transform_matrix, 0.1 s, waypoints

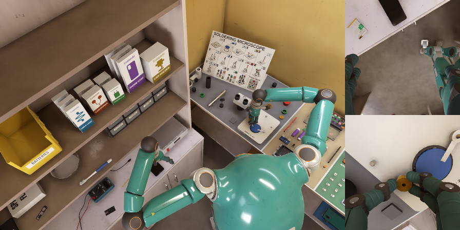R 453 -173 45, 0 1 -100, -99 11 1, 13, tips 0 -16 145, 12 14 146, -12 16 146. L 223 421 205, 0 0 -100, 0 -100 0, 126, tips 0 75 145, 12 -74 147, -12 -74 147. Base. Camera -253 332 1350, 55 -3 -84, -19 -98 -9
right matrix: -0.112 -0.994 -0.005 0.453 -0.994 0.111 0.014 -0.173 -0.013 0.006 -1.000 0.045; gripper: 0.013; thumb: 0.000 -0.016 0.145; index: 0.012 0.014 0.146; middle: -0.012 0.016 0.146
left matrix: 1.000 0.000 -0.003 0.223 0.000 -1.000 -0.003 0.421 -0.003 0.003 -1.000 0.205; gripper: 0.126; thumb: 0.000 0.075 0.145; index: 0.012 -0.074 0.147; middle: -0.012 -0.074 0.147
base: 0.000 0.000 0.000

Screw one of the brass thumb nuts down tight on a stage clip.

right matrix: -0.747 -0.664 -0.004 0.452 -0.664 0.747 0.018 -0.175 -0.010 0.016 -1.000 0.044; gripper: 0.000; thumb: 0.000 0.011 0.131; index: 0.012 -0.005 0.137; middle: -0.012 -0.007 0.136
left matrix: 1.000 0.000 0.000 0.222 0.000 -1.000 0.000 0.421 0.000 0.000 -1.000 0.205
